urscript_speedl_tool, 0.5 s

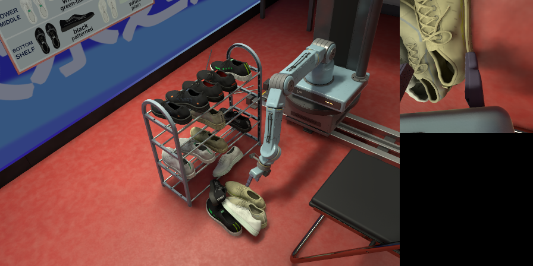R 141 1489 1247, -36 92 -11, 66 34 67, 72. Base. Camera 1593, -7 67 74, 99 10 0

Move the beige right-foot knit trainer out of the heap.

speedl(in_tool([-0.003, -0.004, 0.070, 0.05, 0.00, 0.01]), a=5)
rq_move(0)
set_base([0.000, 0.000, 0.000])
